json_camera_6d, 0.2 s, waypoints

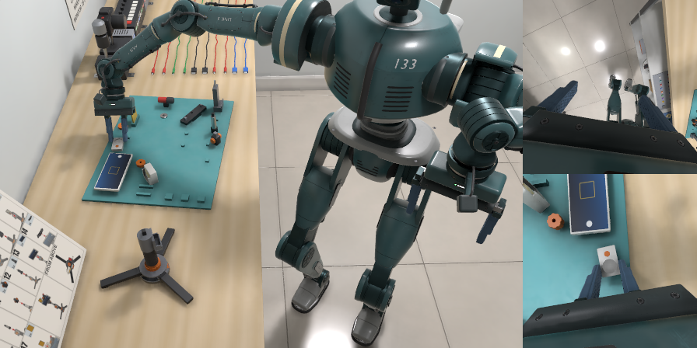R -437 -111 1510, 1 95 32, -100 2 -4, 31. L 313 78 838, 0 70 71, -85 -38 37, 110. Base. Camera 1025, 0 -70 -71
{"right": {"position": [-0.437, -0.111, 1.510], "rotation": [0.045, 0.316, -0.948, -0.999, 0.023, -0.040], "gripper": 0.031}, "left": {"position": [0.313, 0.078, 0.838], "rotation": [-0.528, 0.606, -0.595, -0.849, -0.375, 0.371], "gripper": 0.110}, "base": [0.000, 0.000, 0.000]}

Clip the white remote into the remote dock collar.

{"right": {"position": [-0.437, -0.111, 1.510], "rotation": [0.049, 0.315, -0.948, -0.999, 0.026, -0.043], "gripper": 0.000}, "left": {"position": [0.313, 0.078, 0.838], "rotation": [-0.528, 0.606, -0.595, -0.849, -0.375, 0.371], "gripper": 0.110}, "base": [0.000, 0.000, 0.000]}
